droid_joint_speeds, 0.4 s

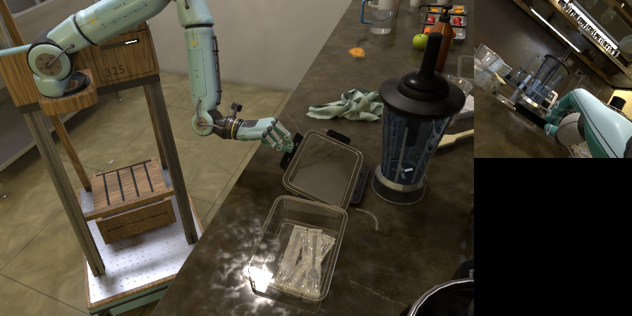R joints -77 62 -31 117 12 -76 26, 653 473 82, 52 55 -65, 45 47 76, 0, tips 16 38 124, 23 51 125, 7 51 124, -10 43 56, -22 42 51. Torso joints 684. Camera 1424 91 765, -74 23 -64, 35 93 -7

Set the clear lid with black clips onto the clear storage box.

[-0.06, -0.49, -0.18, -0.09, -0.31, 0.61, -0.02, 1.00, 0.000, 0.000, 0.000, 0.000, 0.000, 0.000, 0.000, 0.000, 0.000, 0.000, 0.000, 0.000, 0.000, 0.000, 0.000, -0.001]
